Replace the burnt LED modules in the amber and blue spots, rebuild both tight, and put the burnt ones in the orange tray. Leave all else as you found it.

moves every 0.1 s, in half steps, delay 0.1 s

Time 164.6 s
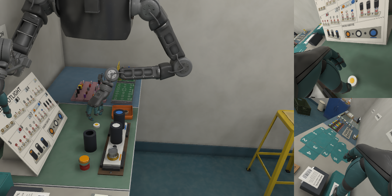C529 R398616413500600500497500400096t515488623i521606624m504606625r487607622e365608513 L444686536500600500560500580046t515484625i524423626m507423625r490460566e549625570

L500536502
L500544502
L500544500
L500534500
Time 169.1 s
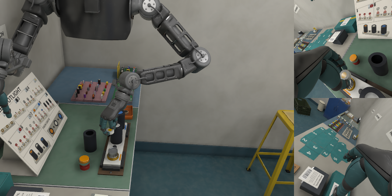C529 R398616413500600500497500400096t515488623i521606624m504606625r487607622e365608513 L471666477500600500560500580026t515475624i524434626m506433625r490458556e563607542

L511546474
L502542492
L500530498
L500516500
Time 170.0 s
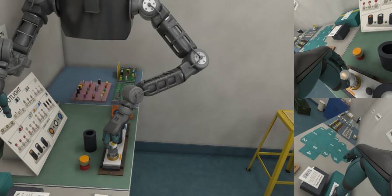C529 R398616413500600500497500400096t515488623i521606624m504606625r487607622e365608513 L473676472500600500560500580026t515475624i524434626m506433625r490458556e561609542

L500510500
L500510500
L500510500
L500510500
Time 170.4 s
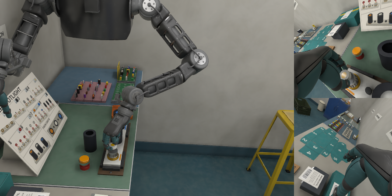C529 R398616413500600500497500400096t515488623i521606624m504606625r487607622e365608513 L473678472500600500560500580026t515475624i524434626m506433625r490458556e560610542

L500512500t500489498i500507499m500505498r500499499
L500512500
L500510500
L500510500
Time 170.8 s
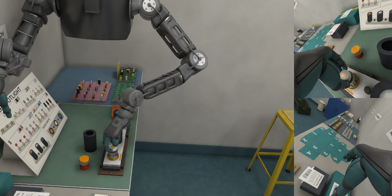C529 R398616413500600500497500400096t515488623i521606624m504606625r487607622e365608513 L473680472500600500560500580026t514475625i525435626m506433625r490457556e559611542

L500510500
L500510500
L500508500
Lt502489497
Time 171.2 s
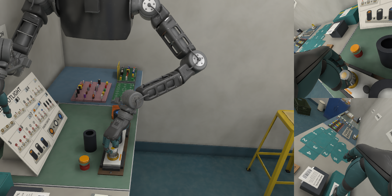C529 R398616413500600500497500400096t515488623i521606624m504606625r487607622e365608513 L473682472500600500560500580026t514475625i525435626m506434625r490457555e559611543

hold
hold
Lt501494499i499503499m500502499
Lt499500500i500501500m500500501
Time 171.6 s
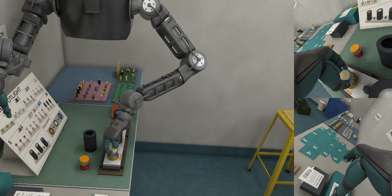C529 R398616413500600500497500400096t515488623i521606624m504606625r487607622e365608513 L473682471500600500560500580026t515476624i525435626m506434624r490457555e559611543

Lt500502500i500498500m500498500
Lt500501500
L500498502t500502500i500496500m500496500
L500490500t500507500i500488500m500490501r500501502
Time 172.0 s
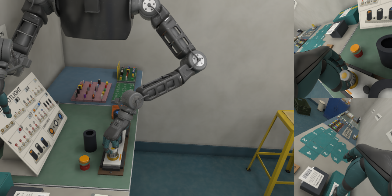C529 R398616413500600500497500400096t515488623i521606624m504606625r487607622e365608513 L473682472500600500560500580030t514478625i525434626m506433624r490457555e559611543

L496478498t500514500i499479499m500480501r500502506
L490470496500498500500t501511500i499485499m500486501r500503507
L470474491500492500500i499494499m500493500r500502506
L449484484500486500500r500501504
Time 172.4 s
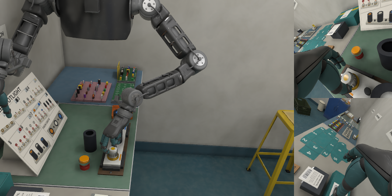C529 R398616413500600500497500400096t515488623i521606624m504606625r487607622e365608513 L472678471500600500559500581060t515490625i524415625m506415625r490460562e558612542

L425494477500480500500r500500503
L415498471500478500500
L413500471500478500500
L419498475500478500500e417532473
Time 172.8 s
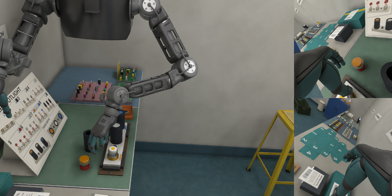C529 R398616413500600500497500400096t515488623i521606624m504606625r487607622e365608513 L456677466500600501547500588061t515491625i524415625m506415625r490460565e541621537

L441498482498484500500t500499500
L462500487498490500500
L484502495
hold
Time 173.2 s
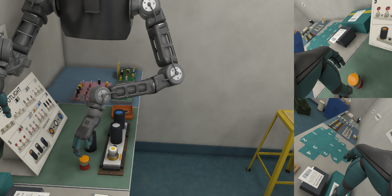C529 R398616413500600500497500400096t515488623i521606624m504606625r487607622e365608513 L445676462500600500537500593060t515491625i524415625m506415625r490460566e532624534

hold
hold
hold
L500504500
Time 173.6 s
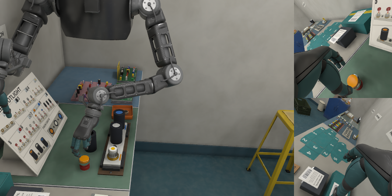C529 R398616413500600500497500400096t515488623i521606624m504606625r487607622e365608513 L444676463500600500537500593060t515491625i524415625m506415625r490460566e532624534

L502510502
L500526502
L500542500
L500556500
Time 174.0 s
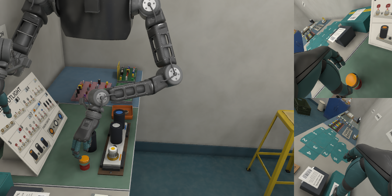C529 R398616413500600500497500400096t515488623i521606624m504606625r487607622e365608513 L444681463500600500537500593060t515491625i524415625m506415625r490460566e531625535

L500562500
L500562502
L500554500t500496500i500505500m500505500
L500540500
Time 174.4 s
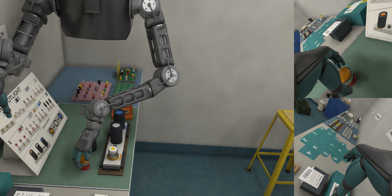C529 R398616413500600500497500400096t515488623i521606624m504606625r487607622e365608513 L445694463500600500537500593058t515490625i524417625m506417625r490460566e528627537

L500526500t500496500i500505500m500505500
L500514500t500496500i500505500m500505500
L500508500t500496500i500505500m500505500
Lt500496500i500505500m500505500
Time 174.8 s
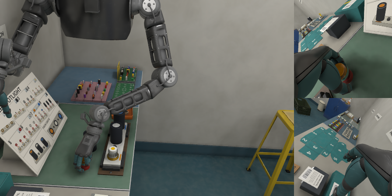C529 R398616413500600500497500400096t515488623i521606624m504606625r487607622e365608513 L445698463500600500537500593046t515485625i524424625m506424625r490460566e526628537

Lt500496500i500505500m500505500
Lt500496500i500505500m500505500
Lt499496500i500504500m500505500
Lt499495500i500505500m500505500
